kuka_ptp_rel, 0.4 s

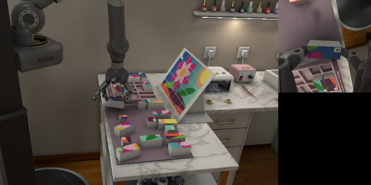R joints 24 45 2 130 -15 5 -136, 406 -142 75, 0 0 -100, -57 82 0, 80, tips 0 -53 176, 30 109 169, 0 50 178, -30 109 169. Torso joints 869. Base. Camera -403 -1050 717, 66 61 -44, 70 -71 6

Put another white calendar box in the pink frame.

PTP_REL {A1 -1.47, A2 -5.19, A3 1.64, A4 0.21, A5 1.24, A6 5.95, A7 2.61}
GRIP(65.6)
SET_thumb({thumb_x 0.0, thumb_y -0.9, thumb_z -0.4})
SET_index({index_x 0.0, index_y -5.6, index_z 3.0})
SET_middle({middle_x 0.0, middle_y 1.0, middle_z 0.0})
SET_ring({ring_x 0.0, ring_y -8.2, ring_z 4.3})
